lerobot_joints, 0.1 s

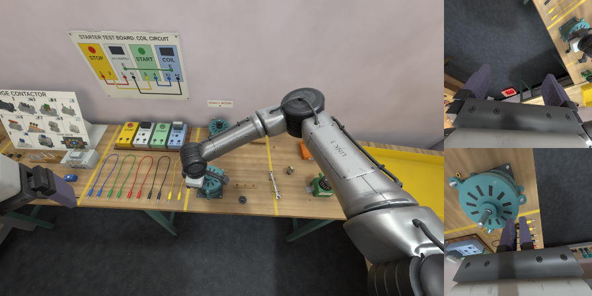R joints 85 34 -110 102 81 -69 -154, 495 -144 148, 0 0 -100, -71 71 0, 9. L joints 111 38 -85 109 112 -101 74, 448 143 493, 0 0 -100, 0 -100 0, 94. Torso joints 422. Base. Camera 218 -44 762, 47 -35 -81, -60 -80 0
{"right_j1.pos": 85.2, "right_j2.pos": 33.9, "right_j3.pos": -109.8, "right_j4.pos": 102.2, "right_j5.pos": 80.7, "right_j6.pos": -68.9, "right_j7.pos": -154.1, "right_grip.pos": 10, "left_j1.pos": 110.7, "left_j2.pos": 38.1, "left_j3.pos": -85.1, "left_j4.pos": 109.4, "left_j5.pos": 111.6, "left_j6.pos": -100.8, "left_j7.pos": 74.1, "left_grip.pos": 100, "t1.pos": 422.0, "forward.pos": 0.0, "left.pos": 0.0, "turn_left.pos": 0.0}

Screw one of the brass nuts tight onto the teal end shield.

{"right_j1.pos": 85.0, "right_j2.pos": 36.7, "right_j3.pos": -112.6, "right_j4.pos": 107.4, "right_j5.pos": 77.6, "right_j6.pos": -66.9, "right_j7.pos": -158.8, "right_grip.pos": 0, "left_j1.pos": 110.6, "left_j2.pos": 38.1, "left_j3.pos": -85.2, "left_j4.pos": 109.5, "left_j5.pos": 111.5, "left_j6.pos": -100.7, "left_j7.pos": 74.1, "left_grip.pos": 100, "t1.pos": 423.8, "forward.pos": 0.1, "left.pos": 0.1, "turn_left.pos": 0.0}
